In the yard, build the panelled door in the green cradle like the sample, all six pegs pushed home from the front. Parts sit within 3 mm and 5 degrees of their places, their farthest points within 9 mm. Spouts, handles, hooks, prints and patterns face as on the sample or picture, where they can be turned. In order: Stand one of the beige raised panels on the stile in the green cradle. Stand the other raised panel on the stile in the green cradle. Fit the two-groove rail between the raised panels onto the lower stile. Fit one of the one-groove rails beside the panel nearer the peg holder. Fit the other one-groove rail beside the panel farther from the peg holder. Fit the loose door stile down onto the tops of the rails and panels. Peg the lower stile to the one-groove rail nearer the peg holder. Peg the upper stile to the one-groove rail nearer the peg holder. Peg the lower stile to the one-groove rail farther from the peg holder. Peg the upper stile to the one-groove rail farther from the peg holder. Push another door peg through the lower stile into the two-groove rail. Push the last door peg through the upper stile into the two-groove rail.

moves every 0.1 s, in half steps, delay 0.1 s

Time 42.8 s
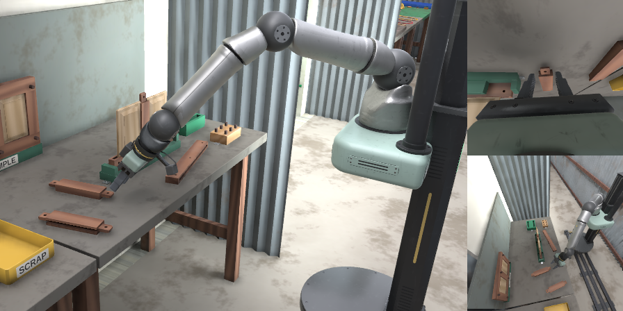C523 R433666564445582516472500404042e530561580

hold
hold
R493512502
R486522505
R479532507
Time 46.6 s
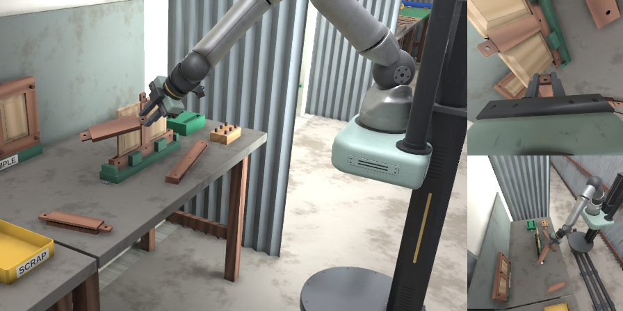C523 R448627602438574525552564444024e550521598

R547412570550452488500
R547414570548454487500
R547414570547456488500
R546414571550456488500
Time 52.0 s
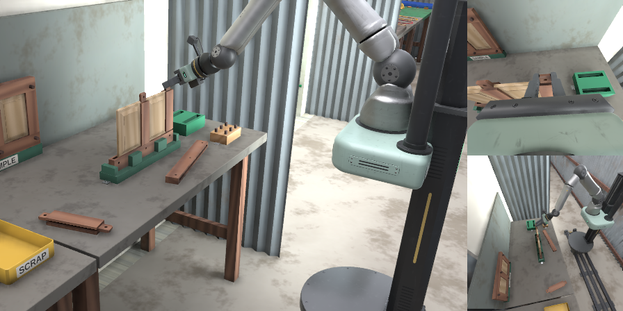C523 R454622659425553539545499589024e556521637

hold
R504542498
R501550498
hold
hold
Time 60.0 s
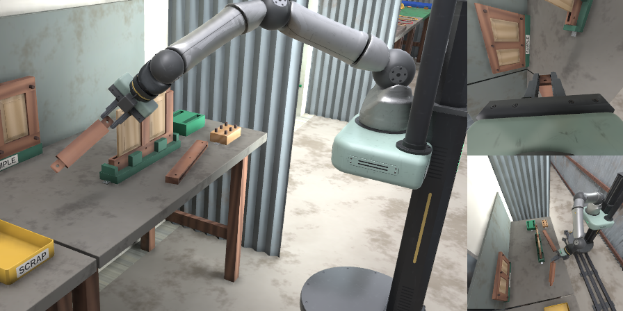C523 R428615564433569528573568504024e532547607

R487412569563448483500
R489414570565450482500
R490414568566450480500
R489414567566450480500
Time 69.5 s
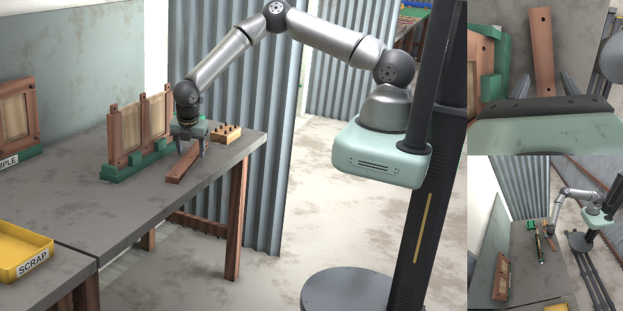C523 R477674638507595530597500476064e538564653

R501516506
hold
hold
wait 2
R500500500500500500460
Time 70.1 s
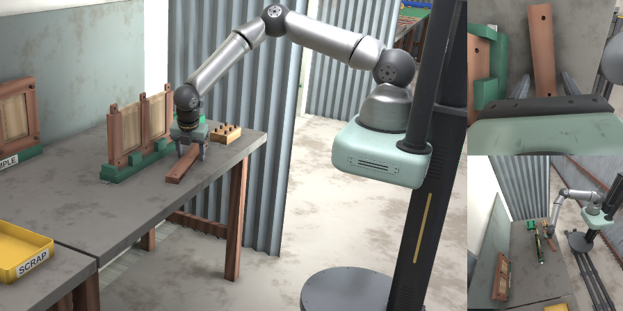C523 R478676638507595530597500476064e537565654

R500500500500500500460
R500500500500500500460
R500500500500500500490
R500490500500500500490
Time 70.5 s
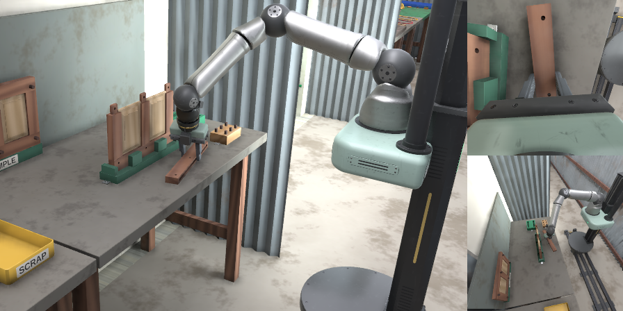C523 R478676638507595530597500476040e537565654

R500474500500500500490
R494452498505500506500
R484430498512504517500
R475414493523508533500e513424470
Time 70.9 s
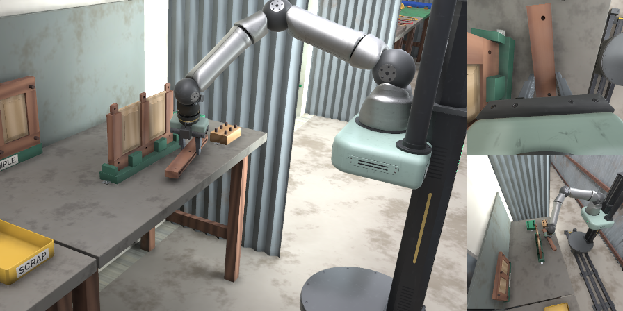C523 R476666638502594534597507475040e539557652

R469400488534514551500e515410448
R468390483538514565500e514408430
R470384477539512571500e515418425
R463386482534510574500e511442433
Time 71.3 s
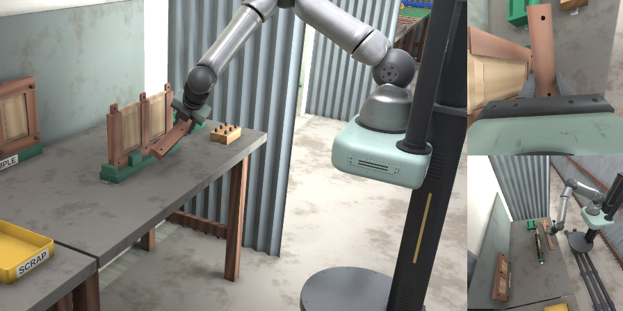C523 R469643635467573560579556475040e542538638

R449390488528504578500e505466448
R434396497526498578500
R424400504523496578500
R424414507521494574500
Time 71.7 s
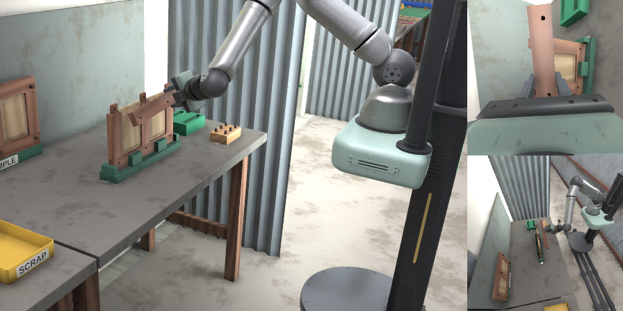C523 R455619634436530571533594490040e541534628

R431438507518494562500
R447470510514496541500
R466504511505498519500e476542502
R483518509501500506500e485530506
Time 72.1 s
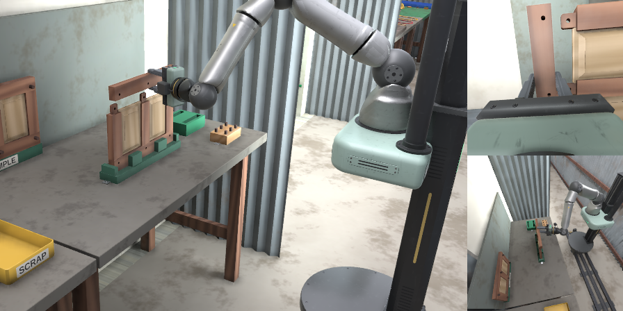C523 R443612635428500570501600500040e535543626

Re493514502
hold
hold
hold
hold
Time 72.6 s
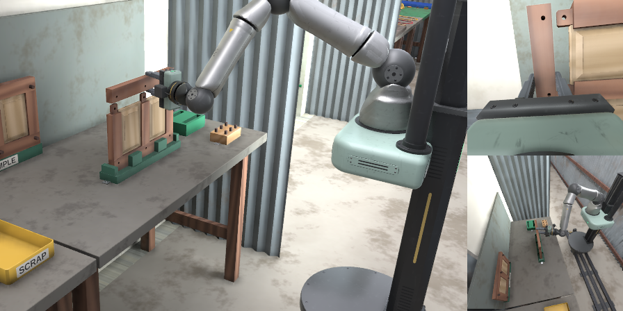C523 R443613636429500570500600500040e535544626

R499506502
R500512503
R500514503500500503500
R500512500
R500510500
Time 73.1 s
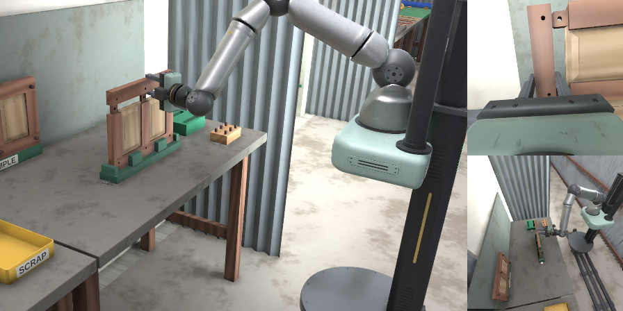C523 R442616636429500570500600500040e533547626

R502510501
hold
hold
R500502500
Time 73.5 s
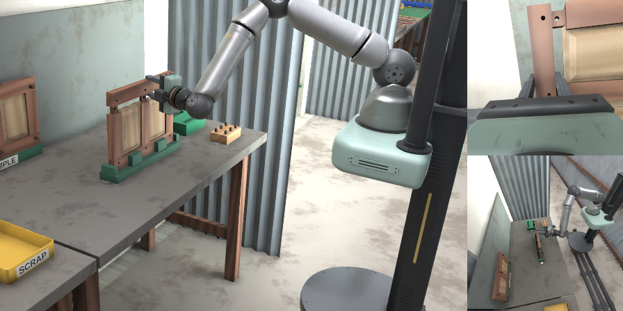C523 R443616636429498570498600501040e533547626

R500494500
R500494500500498497500
R499498502500496500500
R499504502
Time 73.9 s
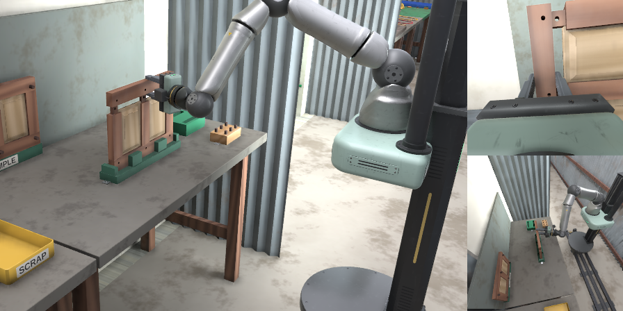C523 R442616636428501569500600500040e534546626

R500510500
hold
hold
R500506500
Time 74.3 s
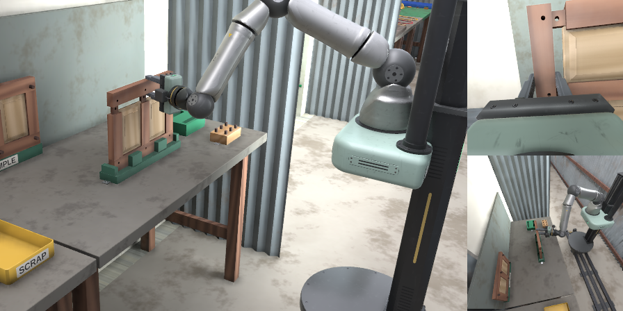C523 R442616636428499569499600500040e533547626

R500502500500500497510
R500500500500500497505
hold
hold
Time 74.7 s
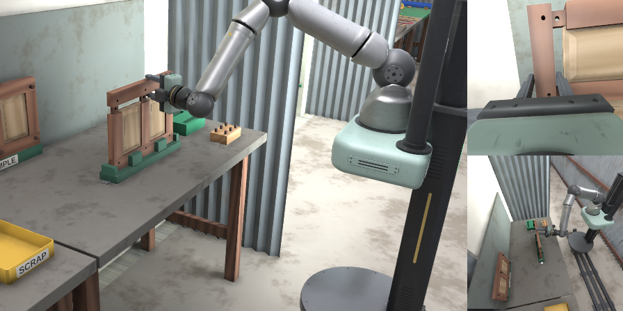C523 R442616636428500569500600500045e534546626

R501502498
R513500493
R528500486
R540498481e507486501
R546498477495500496483e512478504
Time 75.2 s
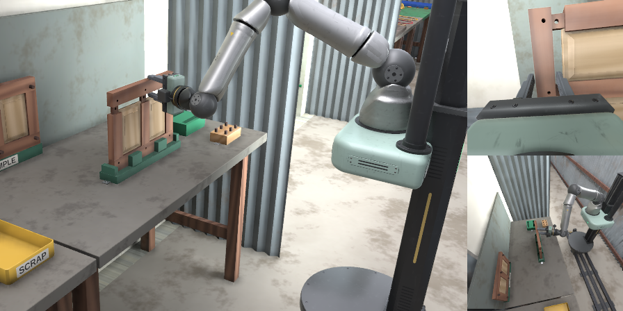C523 R447616634428500569500600500045e535544625

R532484484482500481500e535446514
R515468494467500464465e558418527
R507460498459502455500e571412532
R501460496459500455460e568428530
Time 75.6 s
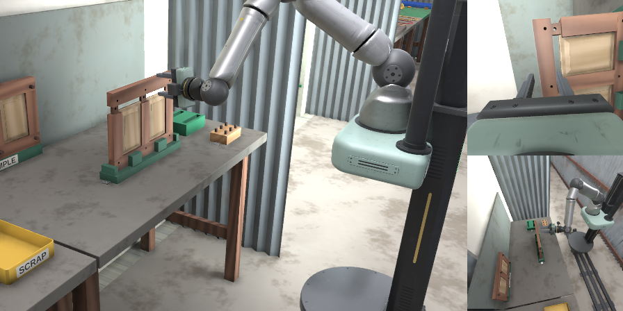C523 R453612632430525567518597483045e546529630

R488466493465498463460
R473474492474500475485
R453490492485500486500
R444502494
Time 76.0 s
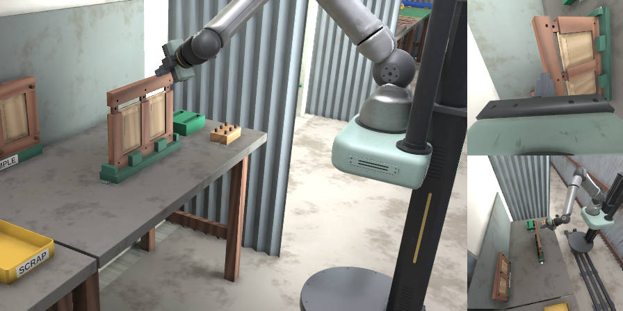C523 R447605630440557557541582461000e550525633

R451516495
R465524496500500500500
R483528499
R494530501
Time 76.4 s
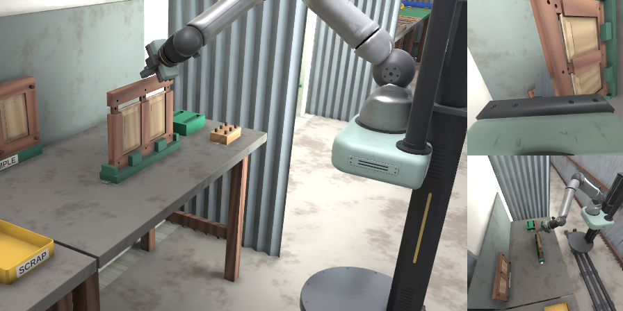C523 R439609629441558557542582460000e544532632

R500528500
R501538498
R500534497
hold
